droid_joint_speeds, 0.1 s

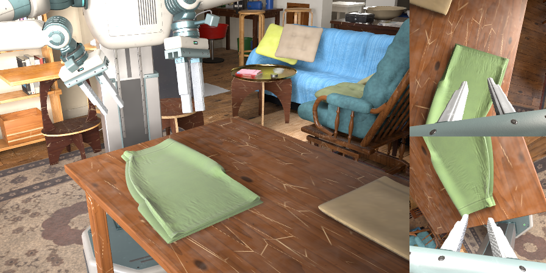R joints 68 59 -82 139 -93 65 -84, 375 -150 185, -11 47 -88, -38 -84 -40, 44. L joints 94 18 -98 98 -103 78 -59, 656 3 241, 28 -4 -96, 58 -79 20, 45. Torso joints 764. Base. Camera 1606 -338 567, -87 33 -37, 37 93 -3

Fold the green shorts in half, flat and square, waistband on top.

[-0.03, -0.13, -0.05, 0.07, -0.25, 0.09, 0.93, 0.66, 0.04, 0.33, -0.05, 0.59, 0.04, -0.07, 0.78, 0.63, -0.024, 0.000, 0.000, 0.00]
